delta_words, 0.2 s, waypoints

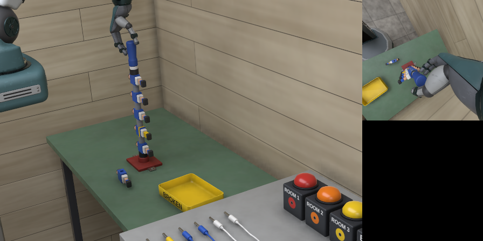R -201 480 1906, 44 80 -41, -59 60 54, 50, tips 15 14 124, 21 79 125, 4 80 125. Base. Camera 1600, -3 37 93, 100 8 0

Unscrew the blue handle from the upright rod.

R right 1 cw 29 close 1t500500500i500500500m500500500 B500500500
